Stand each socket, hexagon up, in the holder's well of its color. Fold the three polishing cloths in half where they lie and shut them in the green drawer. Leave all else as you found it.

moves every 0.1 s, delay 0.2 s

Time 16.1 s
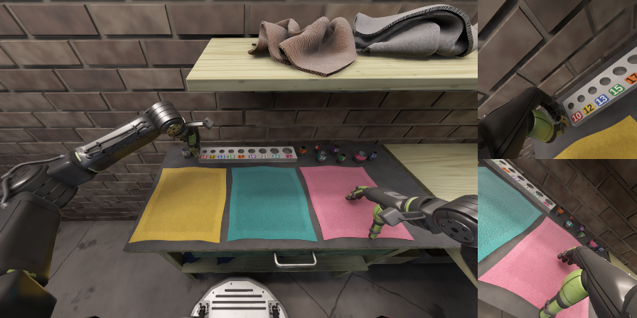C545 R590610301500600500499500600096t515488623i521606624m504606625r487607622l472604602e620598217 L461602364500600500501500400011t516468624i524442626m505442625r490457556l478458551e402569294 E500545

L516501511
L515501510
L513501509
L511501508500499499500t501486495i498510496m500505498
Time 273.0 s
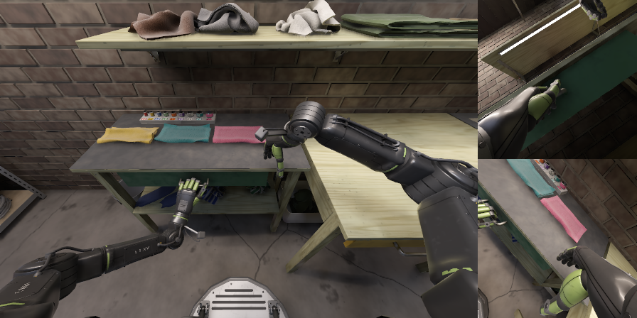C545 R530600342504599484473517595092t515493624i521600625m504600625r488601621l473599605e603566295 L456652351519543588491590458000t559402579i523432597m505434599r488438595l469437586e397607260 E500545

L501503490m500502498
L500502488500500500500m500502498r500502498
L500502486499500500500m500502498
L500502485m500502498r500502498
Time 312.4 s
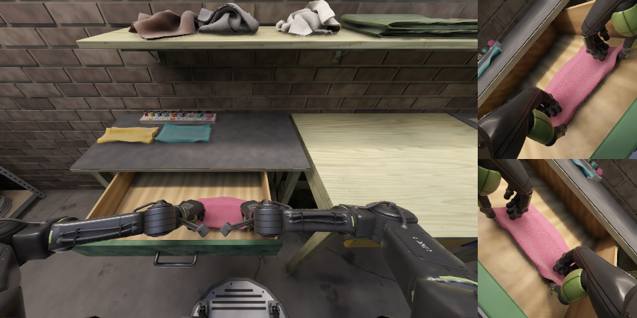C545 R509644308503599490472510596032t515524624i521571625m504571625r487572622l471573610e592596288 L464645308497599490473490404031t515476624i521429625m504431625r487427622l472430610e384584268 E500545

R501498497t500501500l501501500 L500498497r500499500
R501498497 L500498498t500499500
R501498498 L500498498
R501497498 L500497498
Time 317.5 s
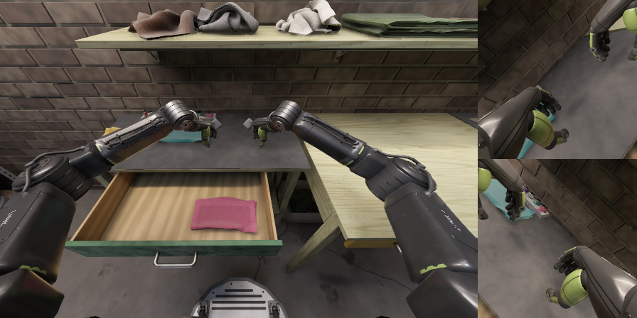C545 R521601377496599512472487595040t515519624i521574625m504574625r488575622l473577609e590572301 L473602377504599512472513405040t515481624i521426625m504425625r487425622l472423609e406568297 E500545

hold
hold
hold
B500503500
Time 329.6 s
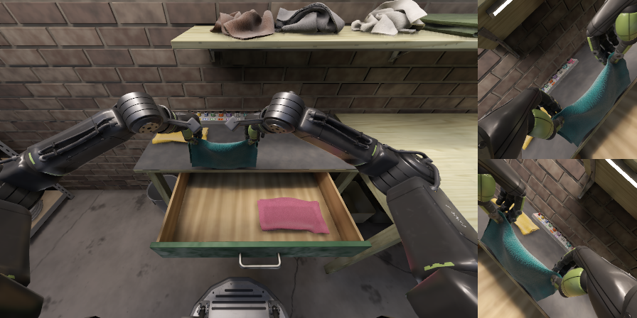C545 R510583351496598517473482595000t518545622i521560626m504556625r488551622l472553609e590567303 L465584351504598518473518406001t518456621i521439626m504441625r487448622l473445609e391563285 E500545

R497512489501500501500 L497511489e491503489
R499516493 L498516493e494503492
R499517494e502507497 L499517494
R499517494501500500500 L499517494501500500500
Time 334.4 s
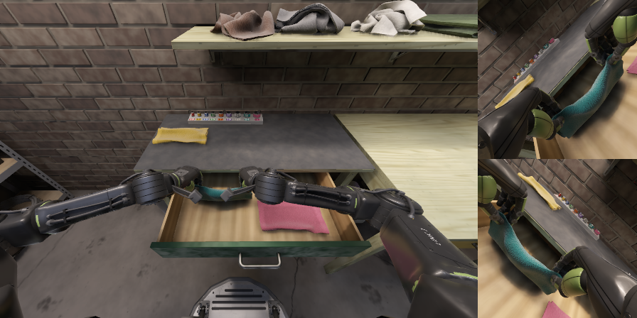C545 R507623332496599514473485595000t518545622i521560626m504556625r488551622l472553609e592589293 L463623331504599514473515405001t518456621i521439626m504441625r487448622l473445609e383579269 E500545

R501509489496500499500 L501509489496500501500
R500508489497500499500 L501508489496500501500i499520492e500499501
R500508489497500499500 L501508489497500501500t501479490l500501500
R500509489496500499500 L500508489497500501500
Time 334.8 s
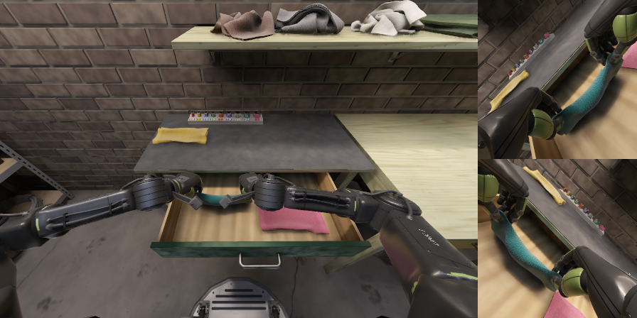C545 R507626327498600509473491596000t518545622i521560626m504556625r488551622l472553609e592590293 L463627326503600509473509404001t518456622i521439626m503441625r487448622l473445609e383580268 E500545

R500509489496500499500 L501509489497501501500
R501510490497500499500 L501509490497500501500m501510496
R501509490498499500500 L501509490497500501500
R500508491498500500500 L501509490497500501500
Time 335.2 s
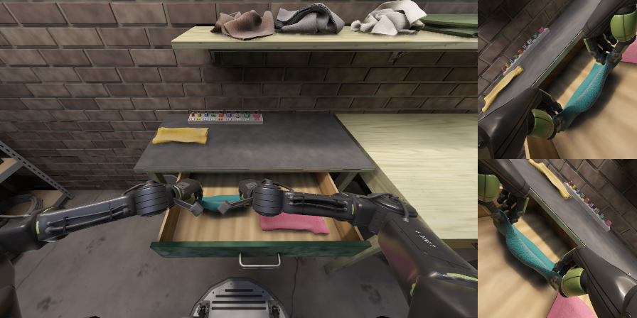C545 R507631322499600503473496596000t518545622i521560626m504556625r488551622l472553609e591593292 L463631322501600504472504404001t519457622i523440626m503441626r487448622l473446609e383580268 E500545

R500508491497500499500 L500508491497500501500
R500509491497500499500 L500508492498500501500
R500508491498500499500 L500508492498500501500
R501507492498500500500 L501508492498500501500
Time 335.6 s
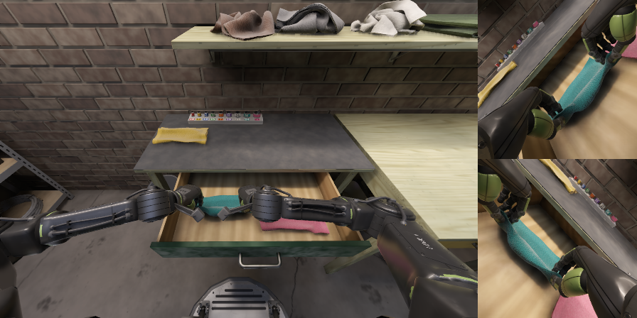C545 R507635318500600500472500596000t518545622i521560626m504556625r488551622l472553609e591595290 L463635318500600500472500404001t519457622i523440626m504442626r487448622l473446609e383581267 E500545

R501507492498500500500 L501507492498500501500
R500508493498500499500 L501507493498500501500
R500508494498500499500 L501507494498500500500
R500507494498500500500e500500500 L500507494498500500500
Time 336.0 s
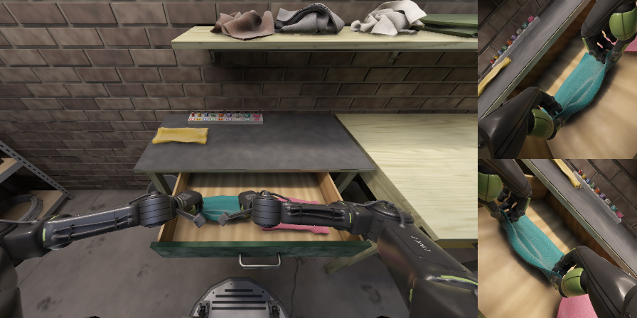C545 R507639315501600496473504596000t518545622i521560626m504556625r488551622l472553609e591597289 L463639315499600497472496404001t519457622i523440626m504442626r487448622l473446609e383583267 E500545

R500507494498500500500 L500507494498500501500
R501506495 L500507494
R501506495498500500500 L501506494499500501500
R501506495 L501505495498500500500
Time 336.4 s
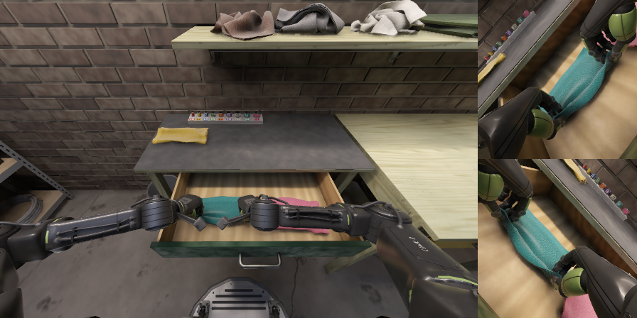C545 R506642312502600493472507596000t518545622i521560626m504556625r488551622l472553609e590597289 L463643312498600494472493404001t519457622i523440626m504442626r487448622l473446609e384584266 E500545

R500504496499500499500 L501503497
hold
hold
hold
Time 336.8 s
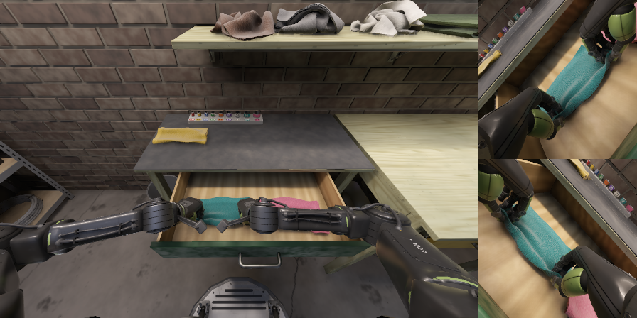C545 R506644311502600492473509596000t518545622i521560626m504556625r488551622l472553609e590599288 L463645311498600492472491404001t519457622i523440626m504442626r487448622l473446609e384585266 E500545

hold
hold
L500500499
L500501499
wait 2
R501498498 L500498497
R501497497 L500497495
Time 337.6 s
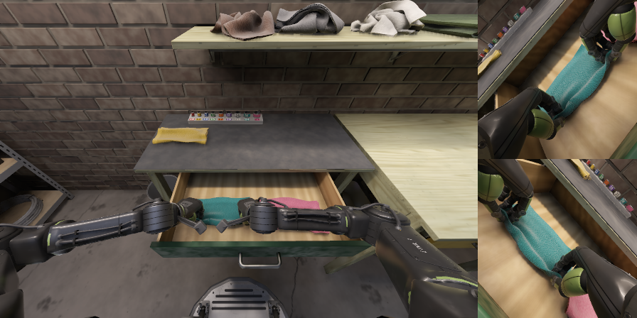C545 R506644311503600492473509596000t518545622i521560626m504556625r488551622l472553609e590599288 L463645311498600492472492404001t519457622i523440626m504442626r487448622l473446609e384585266 E500545

R501497496 L500497493
R500498495 L501497492
R500499495 L501499492
R500500496 L501500493
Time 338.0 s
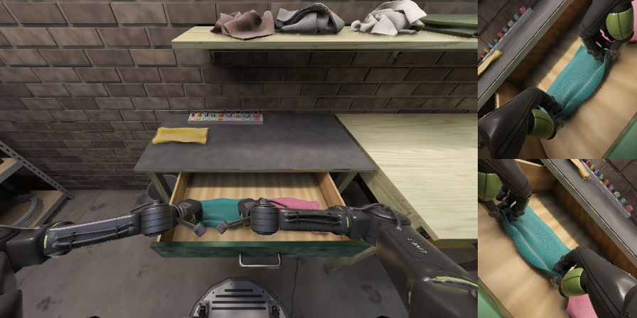C545 R507643309503600492473509596000t518545622i521560626m504556625r488551622l472553609e590599288 L463644308498600492472491404001t519457622i523440626m504442626r487448622l473446609e383585265 E500545

hold
hold
R501499499
hold
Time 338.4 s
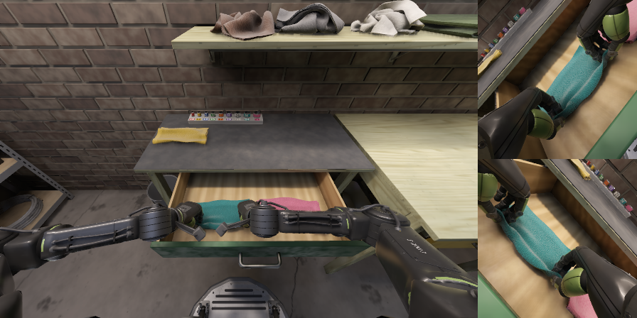C545 R507644308503600492473509596000t518545622i521560626m504556625r488551622l472553609e590599288 L463645307498600492472491404001t519457622i523440626m504442626r487448622l473446609e383585264 E500545

Li497519493
R501498498t500511495i499489496m500498498r499506501l499506501 L500498499t498488495i497511496m500503498r500495500l499495501
R501497498t498491501i499503499m500509500r499514501l499513501 L500496498t497508501i498497499m500492499r500490500l499486501
R501497498t497476502i500513499m500517500r500518501l501520500 L500496497t496522502i498487499m500489499r500479500l500479500
R501497497t497473502i500515499m500516500r500519500l501516499 L500497497t497525502i499486499m500487499r500483500
R501497497m500511500r501512499 L500498497t498519501i500488500m500489500l501490499
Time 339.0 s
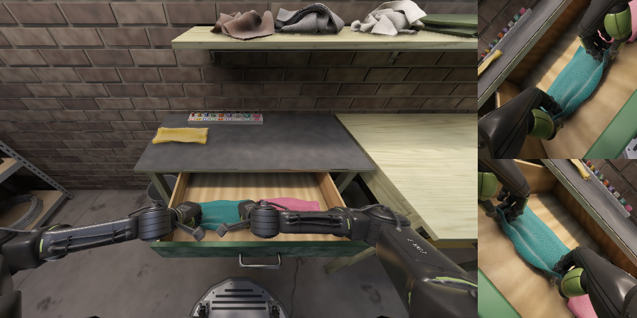C545 R507643308503600491473509596012t516537623i521563625m504564625r487563623l471565610e590599288 L463644306498600492473491404013t517464623i521436625m504435625r487438622l472434610e383585264 E500545

R501498497t500492500i500504500m500504500r500506499l500506499 L500498497t500507500i500495500m500494500r500495500
R501498497t500499500 L500498497i500499500l500498500
R501498497 L500498497
R501498497 L500498497
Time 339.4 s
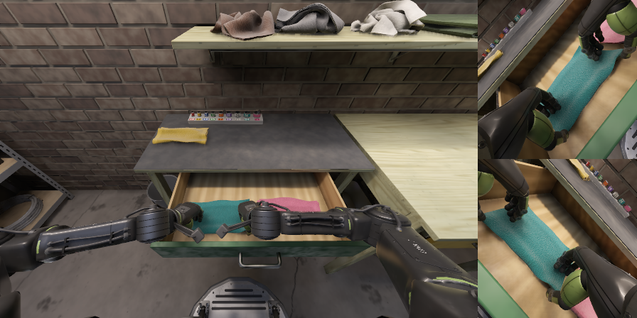C545 R507642307502600492473509596042t515518624i521575625m504575625r488575622l472576609e590599287 L462643305498600492472491404042t515482624i521425625m504425625r487426622l472424609e382585263 E500545

L500498497
R501498498 L500497498
R501497498 L500497499
R501495499 L500495499
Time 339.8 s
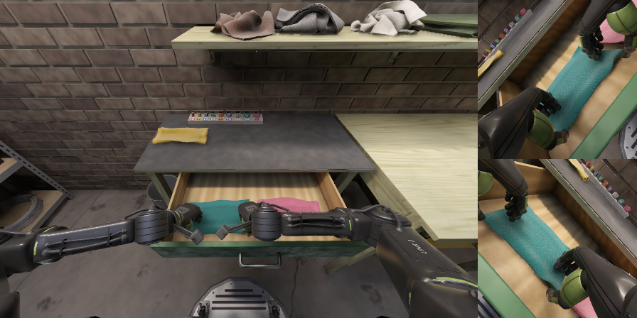C545 R507642306502600492473509596041t515519624i521574625m504575625r487575622l472577609e590599287 L462643304498600492472491404041t515481624i521425625m504425625r487425622l472423609e382584263 E500545

R501494500 L500493499
R500491500 L500491499
R500488499 L501489499e499493504
R500485499 L501485500
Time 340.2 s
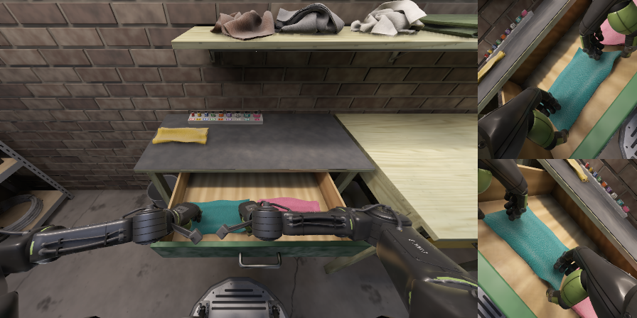C545 R507640306503600491473509596041t515519624i521574625m504575625r487575622l472577609e590599288 L462641304498600492472492404041t515481624i521425625m504425625r487425622l472423609e381584263 E500545

R500483501 L501482501
R500480503 L501480502
R500479504 L502480504
R499481504 L503481505
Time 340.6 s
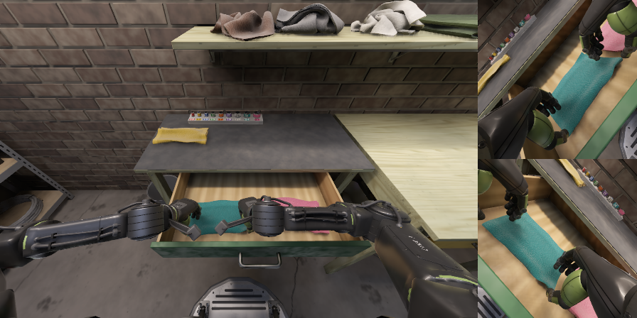C545 R507634306502600491473509596041t515519624i521574625m504575625r487575622l472577609e589597289 L462634304498600492473491404041t515481624i521425625m504425625r487425622l472423609e381581264 E500545

R499484505e497490509 L503483505
R500490503 L502490503
hold
R500499499 L500499499
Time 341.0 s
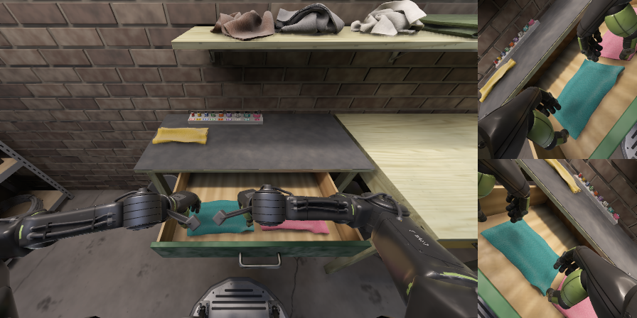C545 R507626308502600492473509596041t515519624i521574625m504575625r487575622l472577609e588593293 L463627307498600492472492404041t515481624i521425625m504425625r487425622l472423609e381578267 E500545

hold
hold
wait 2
R502500499
hold
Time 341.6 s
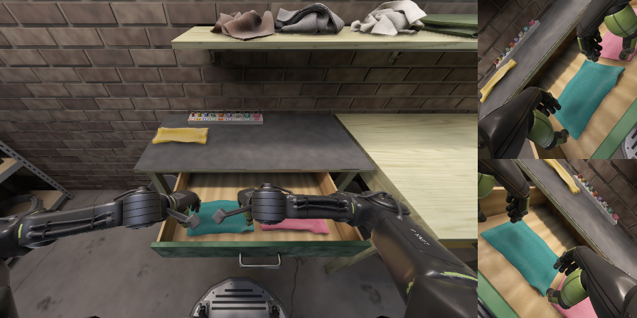C545 R507626308502600491473509596041t515519624i521574625m504575625r487575622l472577609e588593294 L463627306498600492472491404041t515481624i521425625m504425625r487425622l472423609e381578267 E500545

hold
hold
R501492506501500501500 L499492506501500500500
R501485513502500501500 L498486514502500500500
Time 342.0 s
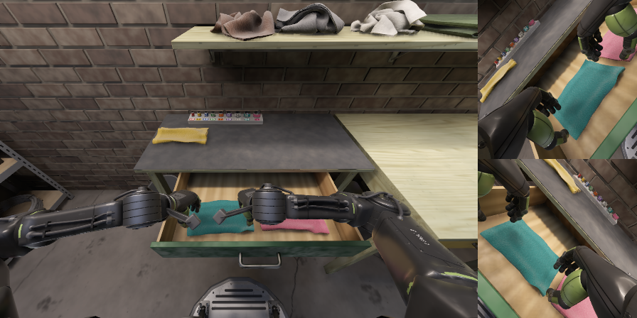C545 R507626308502600491473509596041t515519624i521574625m504575625r487575622l472577609e588593293 L463627306498600492472491404041t515481624i521425625m504425625r487425622l472423609e381578267 E500545

R502482516502500500500 L498483517502500500500
R502482516502500500500 L498483517502500500500
R502481516503500501500 L498482518502500500500
R502480518503500501500 L498481519502500500500
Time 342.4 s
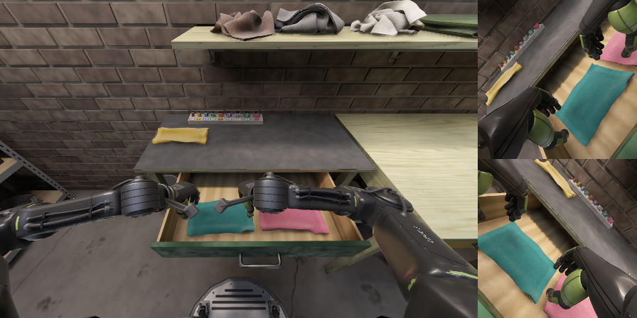C545 R507620314502600494473507596041t515519624i521574625m504575625r487575622l472577609e588590295 L462621312498600494472494404041t515481624i521425625m504425625r487425622l472423609e381576268 E500545

R500481521503500501500 L496481522503500500500
R497483524503500501500 L495482524503500499500
R495484527504500501500 L495483527504500499500
R495485528504500501500 L494484529505500499500e502492505
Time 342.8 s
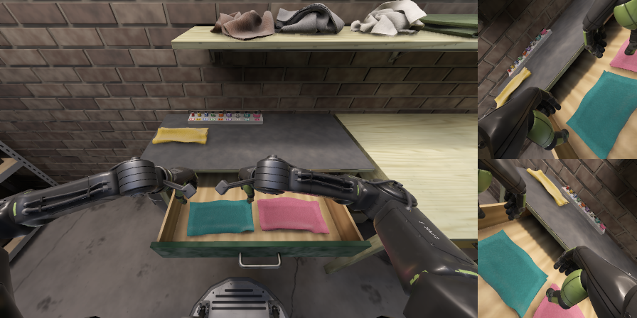C545 R507612324500600498473502596041t515519624i521574625m504575625r487575622l472577609e588584298 L459613323499600498472497404041t515481624i521425625m504425625r487425622l472423609e382572271 E500545

R495485529504500501500 L494484530504500499500e502492506
R494484530505500502500 L493484531504500499500e501494505
R493486531505500502500 L493485531505500499500
R493489532504500501500e491490507 L493487532504500499500
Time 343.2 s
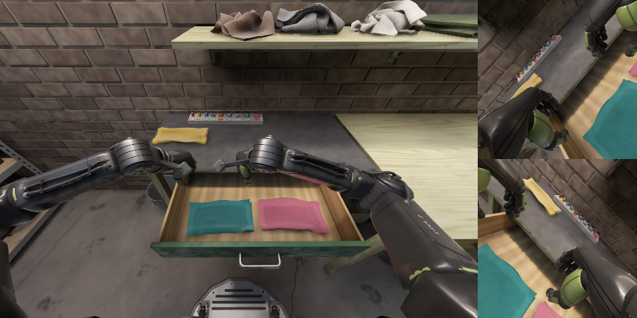C545 R504606336499600503472497596041t515519624i521574625m504575625r487575622l472577609e586581300 L457607335500600503472503404041t515481624i521425625m504425625r487425622l472423609e382569273 E500545

R493493532503500501500e490491507 L492491533503500499500
R492496531503500501500e488494506 L491496532503500499500
R492498530 L492498531503500499500
R492497529503500501500 L492497530
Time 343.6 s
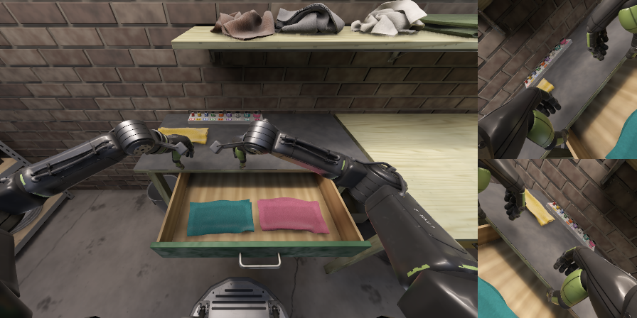C545 R501602350498600508472492596041t515519624i521574625m504575625r487575622l472577609e582577303 L453603350502600508472508404041t515481624i521425625m504425625r487425622l472423609e384568276 E500545

R493498528 L493497528502500500500
R494497526502500501500 L493497526503500500500
R494497523502500501500 L494497524
R495498522502500501500 L494497523502499500500
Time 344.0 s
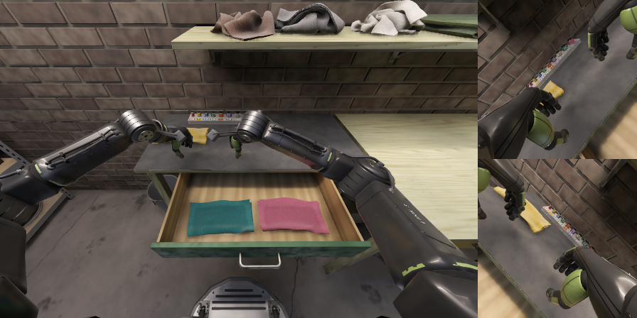C545 R497602363497599510472489595041t515519624i521574625m504575625r487575622l472577609e576576305 L450602363503599511472511405041t515481624i521425625m504425625r487425622l472423609e387569280 E500545

R495498521502500501500 L495497522
R496498519502500501500 L495498519502500500500
R498498511 L498498511
hold
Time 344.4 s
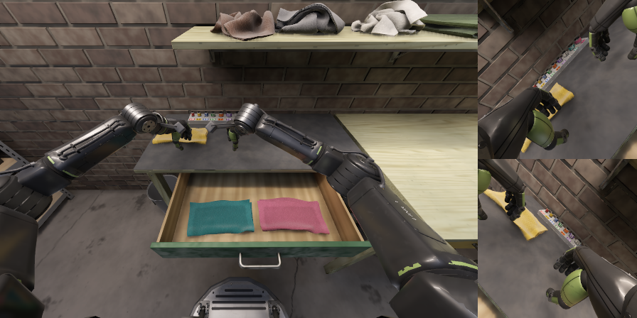C545 R494602373496599513472487595041t515519624i521574625m504575625r487575622l472577609e570574307 L447602373503599512473513405041t515481624i521425625m504425625r487425622l472423609e391569283 E500545

R501498499
hold
hold
hold
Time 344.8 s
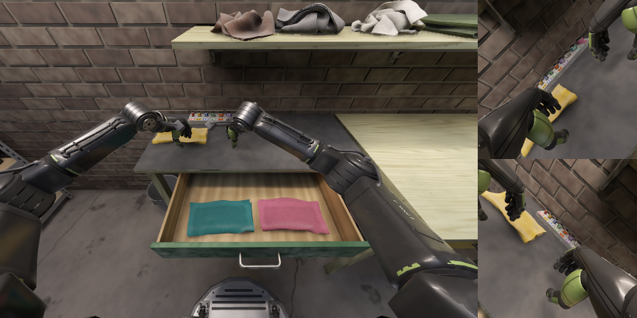C545 R493601375496599513472486595041t515519624i521574625m504575625r487575622l472577609e568574307 L446602375503599514473514405041t515481624i521425625m504425625r487425622l472423609e392569285 E500545

B500503500
B501513500
B502527500
L496500499500500499500 B503539500
B504548500
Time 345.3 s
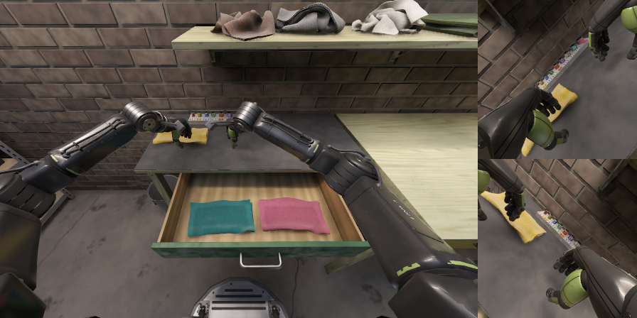C545 R493601375495599513472486595041t515519624i521574625m504575625r487575622l472577609e566574307 L445601375503599514473514405041t515481624i521425625m504425625r487425622l472423609e390569284 E500545

B504553499
B504552499
B503546500
B503537500
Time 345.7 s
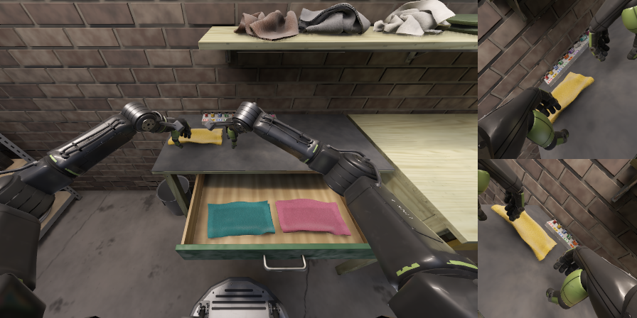C545 R493601375496599513472486595041t515519624i521574625m504575625r487575622l472577609e568574307 L446602375504599514473514405041t515481624i521425625m504425625r487425622l472423609e392569284 E500545

B502525499
R504499499 B501511500
hold
hold
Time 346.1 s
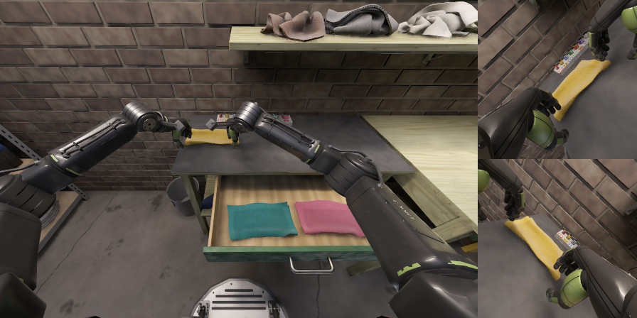C545 R495601375496599513472486595041t515519624i521574625m504575625r487575622l472577609e570574307 L447602375504599514473514405041t515481624i521425625m504425625r487425622l472423609e394569285 E500545

hold
hold
hold
hold
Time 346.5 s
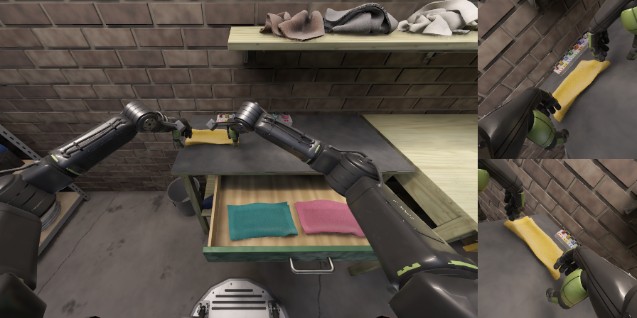C545 R494601375495599513472486595041t515519624i521574625m504575625r487575622l472577609e568574307 L446601375503599514473514405041t515481624i521425625m504425625r487425622l472423609e391569285 E500545

hold
hold
R501500503t500502500r500498500l500498500 L502500503t500498500r500502500l500502500
R500502508t501507500i500497500m500499500 L501501508t500492499i500504499m500501500
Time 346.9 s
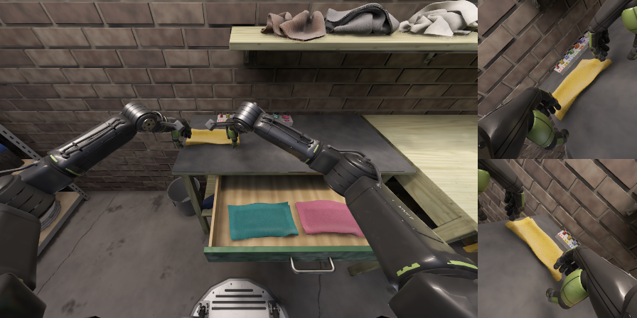C545 R493601375496599513472486595041t515519624i521574625m504575625r487575622l472577609e568574307 L446602375504599514473514405041t515481624i521425625m504425625r487425622l472423609e392569284 E500545

R500503510t500503500i500499500 L501502510t500497500i500502500m500500501
R501503511t501508499i500495500m500497500 L501502511t500491499i500505500m500502500
R501503512t500498500i500499500m500498500 L502503512t500500501i500500501m500501500
R501503513 L503503513t500494499i500503499m500503499
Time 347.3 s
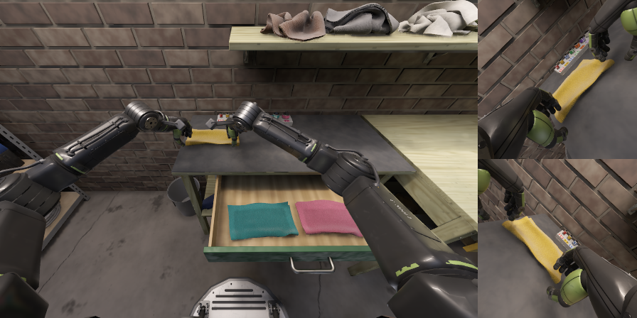C545 R493603378496599513472486595035t515523624i521573625m504574625r487573622l472575609e566574308 L446603378504599513473514405035t515476623i521428625m504426625r487427622l472425609e394570286 E500545

R501504514i500502500 L502503514t500505501i500499500m500501500
R501505515 L502503515
R501507511 L501507511500500500500
R501509506 L501510506
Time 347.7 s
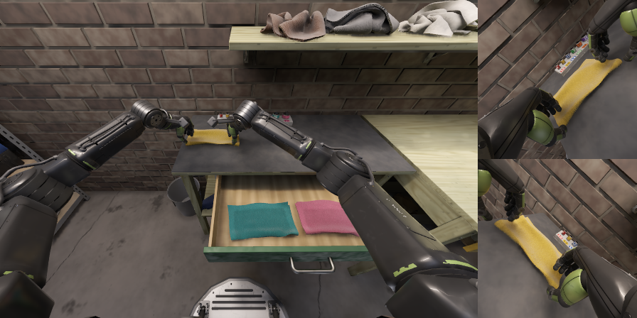C545 R493605384496599513472486595035t515522624i521572625m504572625r487573622l472575609e563573308 L447605384504599513473514405029t515473623i521430625m504428625r487427622l472425609e398570290 E500545

R501511503 L501511502i500499500
R501511501 L501510501
R501511500 L501510500
R501510500 L501509500
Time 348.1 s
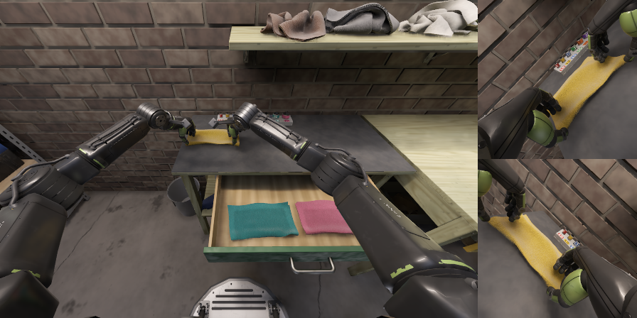C545 R493609388496599513472486595036t515522624i521572625m504572625r487573622l472575609e560574308 L447609388504599513473514405035t515478624i521428625m504428625r487427622l472425609e401572291 E500545

L501505500
R501500499
hold
hold
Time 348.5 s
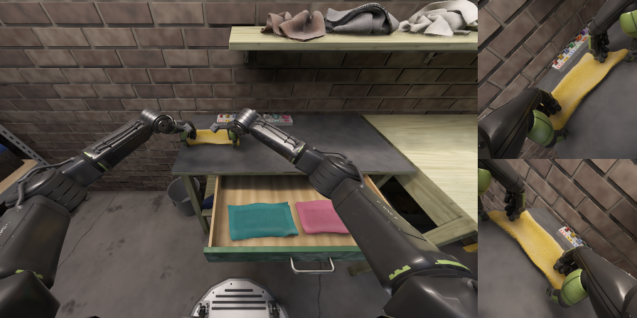C545 R493613389496599513472486595036t515522624i521572625m504572625r487573622l472575609e560576307 L447613388504599513473514405036t515478624i521428625m504428625r487427622l472425609e401574291 E500545

R501499499
hold
L501498499
L501497499
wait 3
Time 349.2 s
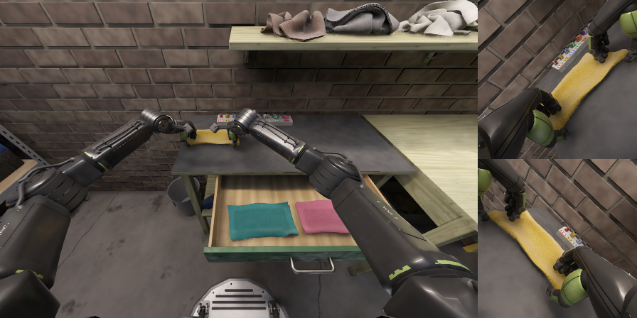C545 R493613389496599513472486595036t515522624i521572625m504572625r487573622l472575609e560576307 L447613388504599513473514405036t515478624i521428625m504428625r487427622l472425609e401573291 E500545

R501499499 L501499499
R501500499 L501500499
R501502500 L501502499
R501502500 L501502499
R501502499 L501501499
R501502499 L501501499
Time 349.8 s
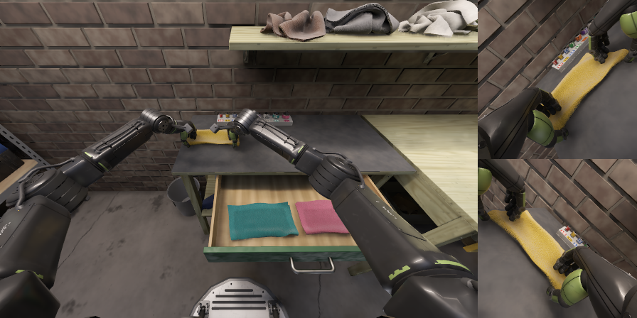C545 R493614389496599513472486595036t515522624i521572625m504572625r487573622l472575609e559576307 L447614388504599513473514405036t515478624i521428625m504428625r487427622l472425609e402574291 E500545

L501502499
R501502499500501500500m500501501 L501502500
R500502500t500501500i500499500r500495500l501494500 L501502501t500497500i500501500r500505500l500506500
R500502501t500508499i500496500m500499500 L502502501t500492499i500503500m500501500
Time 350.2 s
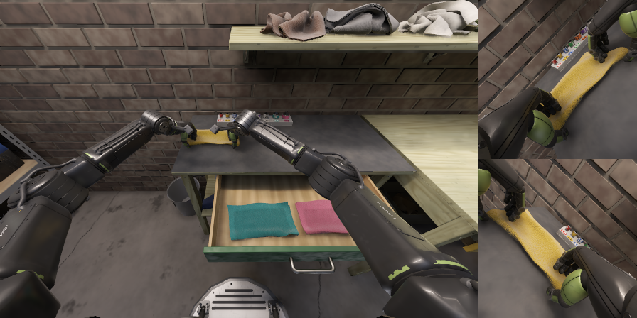C545 R493615389496599513472486595035t515522624i521572625m504572625r487573622l472575609e559577307 L447615389504599513473514405036t515478624i521428625m504428625r487427622l472425609e402574292 E500545

R500502502t501515497i500493499m500497499 L502502502t501485497i500507499m500503500
R500502503t502525493i499488497m500494498r500497500l500498500 L502502502t502477493i500511497m500506498r500502500
R500501502t502521494i499487497m500493499r500497500l500498500 L501501502t502481494i500511498m500506499r500503500l500502500
R501501501t502518494i500487497m500493499r500497500l500497500 L501500501t501483494i500511498m501506499r500503500l500503500
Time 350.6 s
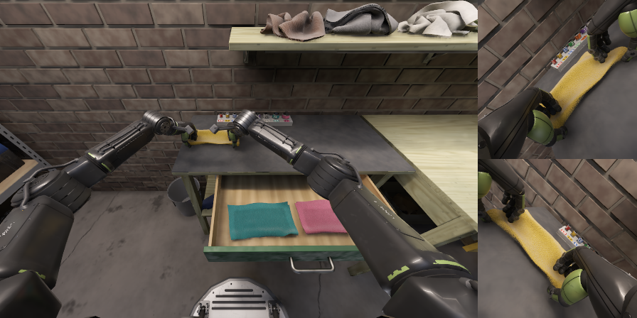C545 R493615390496599513473486595023t516531622i521568625m504569624r487568622l473569609e558577308 L447616390504599513473514405023t516469623i521432625m504430625r487432622l472431609e403575293 E500545

R501501501i500489497m500493499r500497500l500496500 L501500501t501488496i499510498m501506499r500504500l500504500
R501501501t501512496i500489497m500493499r500496500l500495500 L501501501t501489496i499510497m500506499r500504500l501504500
R501502501t501513495i499488497m500493499r500496500l500496500 L501501501t501488495i499511497m500506499r500504500l501504500
R501502502m501493498r500496500l500497500 L501501502m500506499r500503500
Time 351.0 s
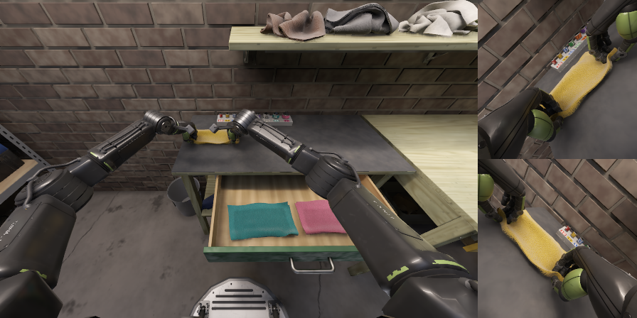C545 R493615391496599514473486595006t517543620i521562624m504565624r487564622l473567609e557576308 L448616391504599514473514405004t517455619i521438624m504435624r487435622l472433609e404575293 E500545

R501503503t501515493i500487496m501492497r500496500l500497500 L501502503t501487494i500512496m500507498r500503500l500503500
R501503503t501516493m501492497l500497500 L501502503t501486494i500512496
R501502503 Lt502485494i500513496r500502500l500502500
Ri499488496m500492498r500499500 L501501502
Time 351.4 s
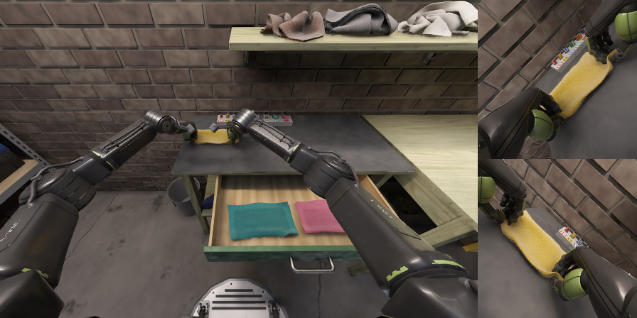C545 R492615392496599514473486595004t517542620i521560624m504563624r487560622l472562609e556576308 L448616392504599514473514405002t517456620i520439624m504438624r487439622l473438609e405575294 E500545

R503503501t500517493i499487496r500499500l500499500 Lm500506498r500502500l500501500
Rt500517492m500493498r500498500l500498500 Lt501484493i499514495m500507498l500501500
Rt500518492i499486495m500493498 Ll500501500
Rt500519492m500492498r500498500l500498500 Ll500501500
